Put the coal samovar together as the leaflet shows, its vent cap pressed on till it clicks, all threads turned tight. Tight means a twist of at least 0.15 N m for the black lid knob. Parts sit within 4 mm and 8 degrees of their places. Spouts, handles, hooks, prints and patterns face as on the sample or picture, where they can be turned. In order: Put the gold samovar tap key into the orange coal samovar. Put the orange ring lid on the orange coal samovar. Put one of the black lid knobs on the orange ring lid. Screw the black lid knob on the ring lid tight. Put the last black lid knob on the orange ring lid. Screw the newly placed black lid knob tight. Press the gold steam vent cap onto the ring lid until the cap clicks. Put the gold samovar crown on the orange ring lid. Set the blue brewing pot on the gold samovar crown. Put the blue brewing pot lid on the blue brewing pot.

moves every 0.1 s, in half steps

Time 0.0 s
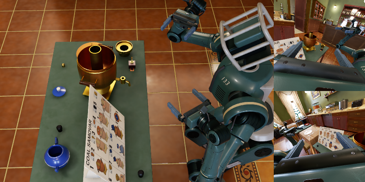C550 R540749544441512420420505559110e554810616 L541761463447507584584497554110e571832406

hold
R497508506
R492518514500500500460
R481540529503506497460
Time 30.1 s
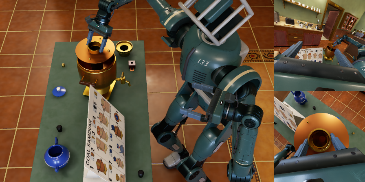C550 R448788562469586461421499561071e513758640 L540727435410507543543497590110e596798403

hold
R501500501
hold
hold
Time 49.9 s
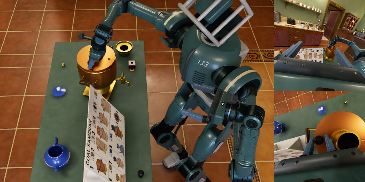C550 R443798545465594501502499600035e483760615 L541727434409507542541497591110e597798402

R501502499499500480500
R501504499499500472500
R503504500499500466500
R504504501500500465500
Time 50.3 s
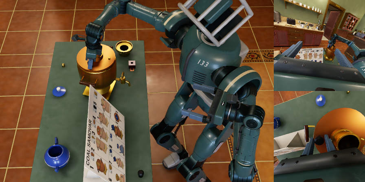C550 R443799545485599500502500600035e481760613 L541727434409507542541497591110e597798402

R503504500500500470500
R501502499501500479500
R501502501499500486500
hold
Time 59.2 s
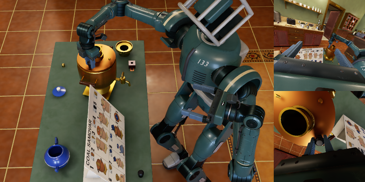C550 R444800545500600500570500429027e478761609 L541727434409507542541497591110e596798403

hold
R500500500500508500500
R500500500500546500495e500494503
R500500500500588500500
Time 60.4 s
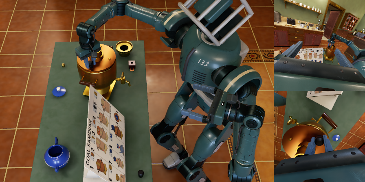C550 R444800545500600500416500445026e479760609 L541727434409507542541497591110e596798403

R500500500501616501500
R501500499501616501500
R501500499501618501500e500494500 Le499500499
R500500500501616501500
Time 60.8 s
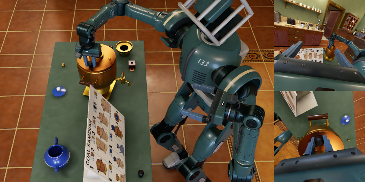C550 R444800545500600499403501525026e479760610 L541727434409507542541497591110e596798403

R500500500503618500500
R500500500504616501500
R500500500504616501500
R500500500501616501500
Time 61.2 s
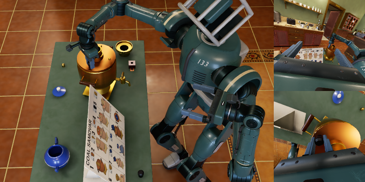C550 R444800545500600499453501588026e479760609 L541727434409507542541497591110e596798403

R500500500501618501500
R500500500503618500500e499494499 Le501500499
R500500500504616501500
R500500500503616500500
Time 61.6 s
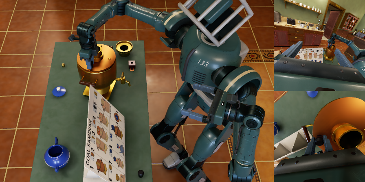C550 R444800545500600499525501597026e479760610 L541727434409507542541497591110e596798402

R500500500503616500500
R501500501503618500500
R503500500503616500500
R503500500501612499500e500496497
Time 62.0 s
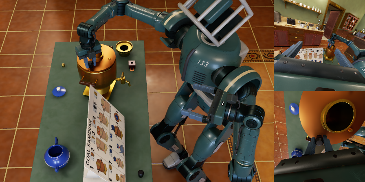C550 R444800545499600499588501547026e479760610 L541727434409507542541497591110e596798402

R500500500501586499500
R500500500501556499500
R500500500501528499500
hold
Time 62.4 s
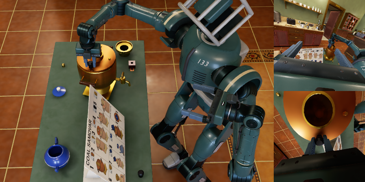C550 R444800545499600500600501493026e479760610 L541727434409507542541497591110e596798403

hold
R500500500501498499510
R500500500501498499507
hold
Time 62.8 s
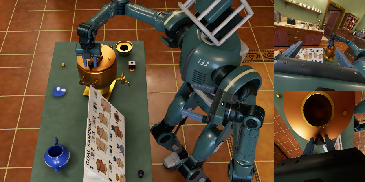C550 R444800545500600500600500493035e479760609 L541727434409507542541497591110e596798403

hold
R500500500500494500500
R500500500499454499500
R500500500499412499500
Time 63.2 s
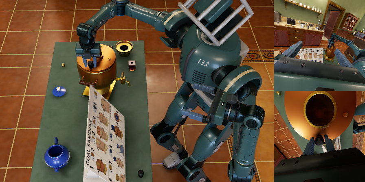C550 R444800545500600500600500506033e479760609 L541727434409507542541497591110e596798403

R500500500500390500500
R500500500500384500500
R501500499499382499500e500494500 Le499500499
R500500500499382499500
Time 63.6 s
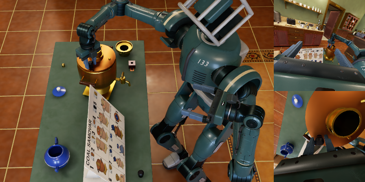C550 R444800545500600500565500576033e479760609 L541727434409507542541497591110e596798403

R500498500500384500500
R500498500500382500500
R500500500499384499500
R500502500499384499500
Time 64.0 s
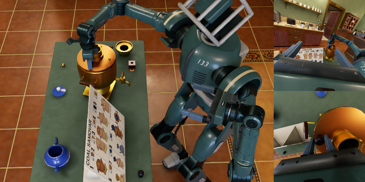C550 R444800545500600500487500599033e479760609 L541727434409507542541497591110e596798402

R500500500500384500500
R500500500500382500500
R500500500500382500500e499496501
R500500500499382499500
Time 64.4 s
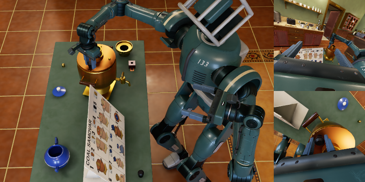C550 R444800545500600500418500557033e479760609 L541727434409507542541497591110e596798403

R500498500499384499500
R500500500501384499500
R500500500500384500500
R500500500499382499500
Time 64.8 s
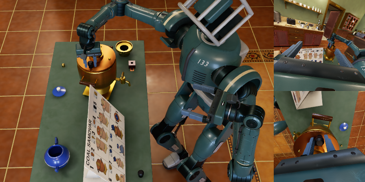C550 R444800545500600500403500478033e478760609 L541727434409507542541497591110e596798403

R499500501499382499500
R500500500500384500500e499496499
R500500500500384500500 Le507498495
R500500500500384500500e499498501
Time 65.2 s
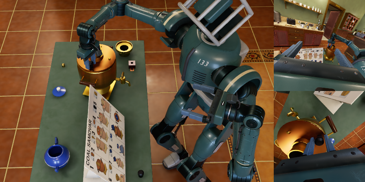C550 R444800545500600500451500413033e479760609 L541727434409507542541497591110e597798402

R500502500501384499500
R500500500500384497500
R500500500500382497500
R500500500499388499500
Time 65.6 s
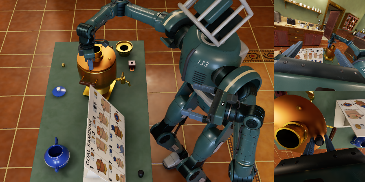C550 R444800545500600500532500405033e478761609 L541727434409507542541497591110e597798402

R500500500500414500500
R500500500500446500500
R500500500500472500500e500494503
hold
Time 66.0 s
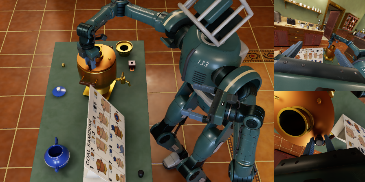C550 R444800545500600500570500429033e478761609 L541727434409507542541497591110e597798402

hold
R500500500500502500488
hold
R500500500500500500500
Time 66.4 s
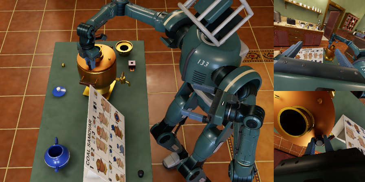C550 R444800545500600500570500429027e478760609 L541727434409507542541497591110e597798402

hold
R500500500500508500500
R500500500500546500494
R500500500501588501500
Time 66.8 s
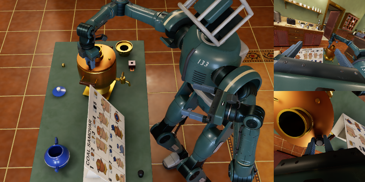C550 R444800545500600500567500425027e478760609 L541727434409507542541497591110e597798402

R500500500501612501500
R500500500501616501500
R500500500501616501500
R500500500501616501500e499494501
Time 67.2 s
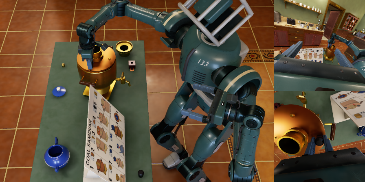C550 R444800545501600499485500401027e478761609 L541727434409507542541497591110e597798402

R500500500501618501500
R500500500503618503500
R500500500504616501500
R500500500503616500500
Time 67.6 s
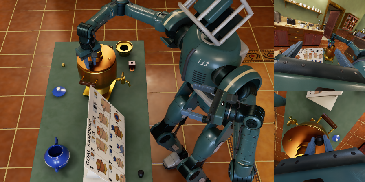C550 R444800545500600499416500445027e479760609 L541727434409507542541497591110e597798403

R500500500501616501500
R500500500501618501500e499496499
R500500500503618500500
R500500500503616500500
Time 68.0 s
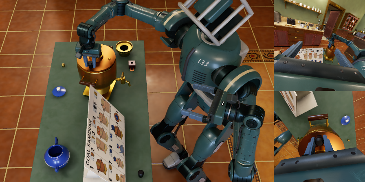C550 R444800545500600499403500525027e479760610 L541727434409507542541497591110e597798403

R500500500503616500500
R500500500503616500500
R500500500503616500500e499494499 Le499500499
R500500500503618500500
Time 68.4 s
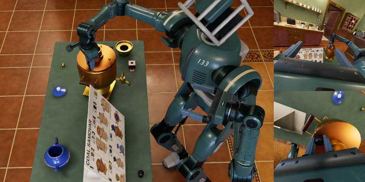C550 R444800545500600499453501588027e479760609 L541727434409507542541497591110e597798403

R500500500503618500500
R501500501503618500500
R501500501503616500500
R501500501503616500500
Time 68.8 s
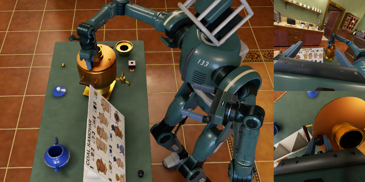C550 R444800545500600499535501594027e479760610 L541727434409507542541497591110e597798403

R500500500503616500500
R500500500503616500500e499494499 Le499500499
R500500500503616500500
R500500500503612500500
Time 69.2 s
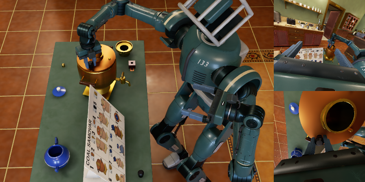C550 R444800545500600499592501538027e479760610 L541727434409507542541497591110e597798402

R500500500503588500500
R500500500501556499500
R500500500501526499500
hold
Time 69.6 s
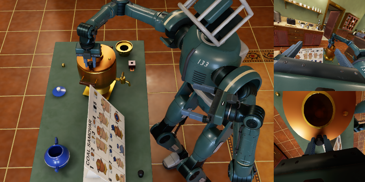C550 R444800545500600499600500494027e479760610 L541727434409507542541497591110e597798402

hold
R501500501501500499510
R501500501501500499506
hold
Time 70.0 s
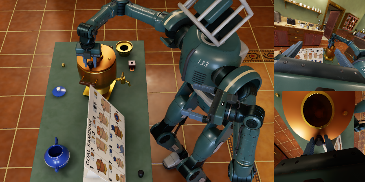C550 R444800545500600500600500493034e479760610 L541727434409507542541497591110e597798402

hold
R499500499500492500500
R500500500500454500500
R500500500500412500500
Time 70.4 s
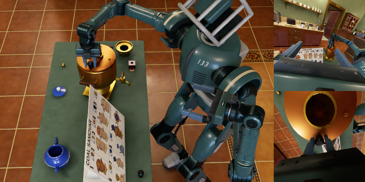C550 R444800545500600500600500506033e479760609 L541727434409507542541497591110e597798402

R500500500500388500500
R500500500500384500500e499496501
R500500500500384497500
R500498500500384497500
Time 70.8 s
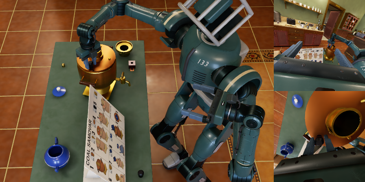C550 R444800545500600500565500576033e479760609 L541727434409507542541497591110e597798403

R500500500499384499500
R500500500499382501500
R500500500500382500500
R500500500500384500500e500496500 Le499500499
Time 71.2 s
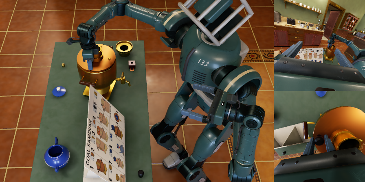C550 R444800545500600500487500599033e479760609 L541727434409507542541497591110e597798403

R500500500499384499500
R500500500499384499500
R500500500500384497500
R500500500500384500500
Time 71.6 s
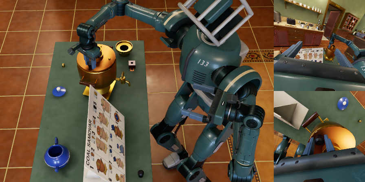C550 R444800545500600500418500557033e478760609 L541727434409507542541497591110e596798402

R500500500500382500500
R500500500500382500500
R500500500499382499500e497496500
R500500500499384499500
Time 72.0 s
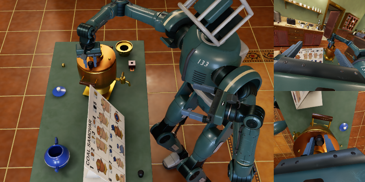C550 R444800545500600500403500477033e479760609 L541727434409507542541497591110e596798402

R500500500499384499500
R500500500500384500500
R500500500500384500500
R500500500501384499500
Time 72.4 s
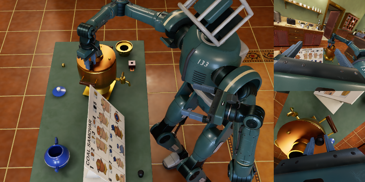C550 R444800545500600500451500413033e479761609 L541727434409507542541497591110e596798402

R500500500501382499500e497496500
R500500500499384499500
R500500500499384499500
R500500500499388499500
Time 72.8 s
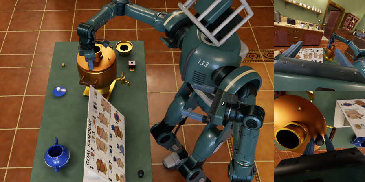C550 R444800545500600500531500405033e479760609 L541727434409507542541497591110e596798402

R500500500500412500500
R500500500500444500500
R500500500500474500500
hold
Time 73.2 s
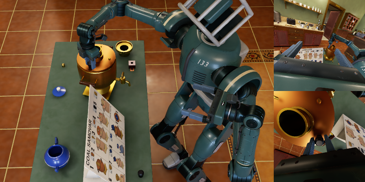C550 R444800545500600500569500428033e479761609 L541727434409507542541497591110e596798402

R500500500500498500500
R500500500500500500488
hold
hold
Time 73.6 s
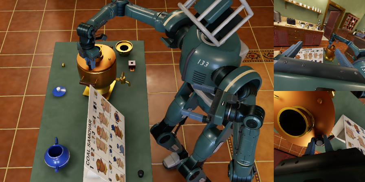C550 R444800545500600500570500429027e479761609 L541727434409507542541497591110e596798402

hold
R500500500500508500500
R500500500501546501500
R500500500501588501500e499496501
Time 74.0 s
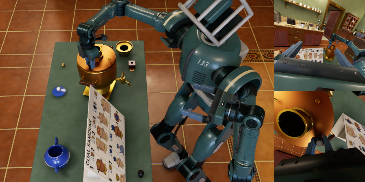C550 R444800545500600500561500421026e479761609 L541727434409507542541497591110e596798402

R500500500501612501500
R500500500501616501500
R500500500501616501500
R500500500501618501500
